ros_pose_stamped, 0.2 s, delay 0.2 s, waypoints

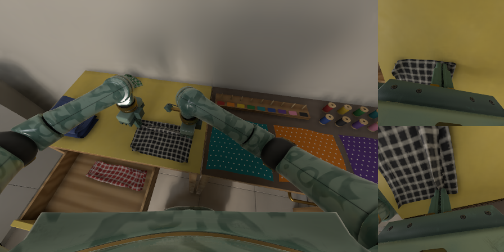R 444 -3 780, 1 0 -100, 98 -21 0, 3. L 494 222 782, 0 0 -100, 96 -29 0, 2. Base. Head 0 58. Camera 157 0 1305, 53 0 -85, 0 -100 0
right_pose: {position: {x: 0.4441, y: -0.0031, z: 0.7805}, orientation: {x: 0.779, y: 0.627, z: 0.003, w: 0.001}}
right_gripper: {position: 0.0032}
left_pose: {position: {x: 0.4940, y: 0.2215, z: 0.7815}, orientation: {x: -0.804, y: -0.595, z: -0.003, w: 0.001}}
left_gripper: {position: 0.0019}
base: {forward: 0.0000, left: 0.0000, turn_left: 0.000}
head: {pan: -0.001, tilt: 1.011}

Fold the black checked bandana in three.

right_pose: {position: {x: 0.4235, y: 0.0013, z: 0.7789}, orientation: {x: 0.778, y: 0.628, z: 0.000, w: 0.002}}
right_gripper: {position: 0.0559}
left_pose: {position: {x: 0.4736, y: 0.2259, z: 0.7799}, orientation: {x: -0.803, y: -0.596, z: 0.001, w: 0.000}}
left_gripper: {position: 0.0559}
base: {forward: 0.0000, left: 0.0000, turn_left: 0.001}
head: {pan: -0.005, tilt: 1.011}
